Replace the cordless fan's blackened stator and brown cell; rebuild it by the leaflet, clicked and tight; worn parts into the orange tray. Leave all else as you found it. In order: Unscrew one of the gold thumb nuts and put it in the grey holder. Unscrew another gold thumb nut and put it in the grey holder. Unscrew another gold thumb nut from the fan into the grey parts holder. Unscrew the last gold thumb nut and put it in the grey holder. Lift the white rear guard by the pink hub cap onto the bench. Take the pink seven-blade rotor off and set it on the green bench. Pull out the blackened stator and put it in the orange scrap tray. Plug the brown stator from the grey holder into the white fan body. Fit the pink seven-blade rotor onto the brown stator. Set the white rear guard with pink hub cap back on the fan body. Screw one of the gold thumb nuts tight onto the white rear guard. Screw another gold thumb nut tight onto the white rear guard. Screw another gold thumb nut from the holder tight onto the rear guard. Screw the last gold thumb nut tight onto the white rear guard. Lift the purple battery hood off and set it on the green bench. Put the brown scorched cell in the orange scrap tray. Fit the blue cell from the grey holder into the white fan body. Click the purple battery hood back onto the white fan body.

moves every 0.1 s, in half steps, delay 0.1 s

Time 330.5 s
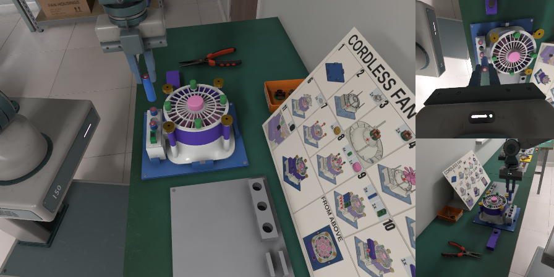C552 R464590360500600500599500513016e381502347

R499566502500500500500
R500558500
R500534500
hold
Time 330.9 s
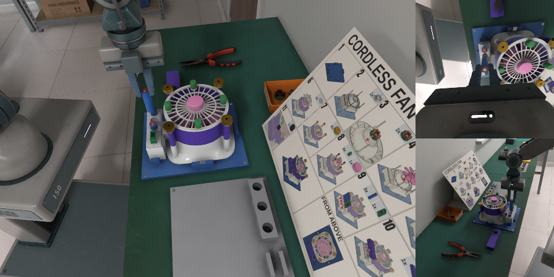C552 R461603362500600500599500513016e385502346

hold
hold
R502514501
R502526501
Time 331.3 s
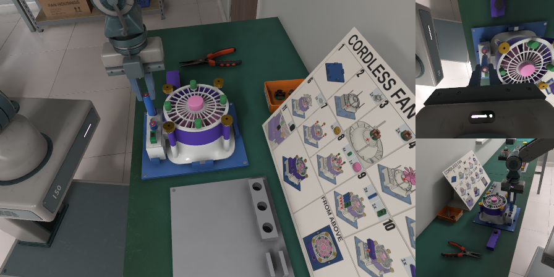C552 R461605362500600500599500513016e386502346

R500526500
R498518499
R500512500
R500512500
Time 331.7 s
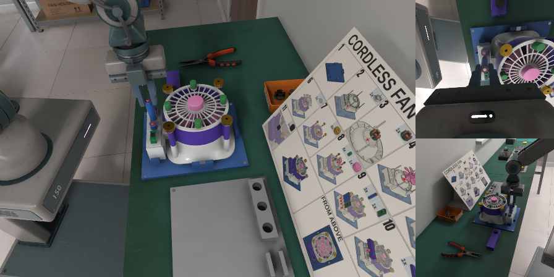C552 R461609362500600500599500513016e389502345

hold
hold
hold
R499520502
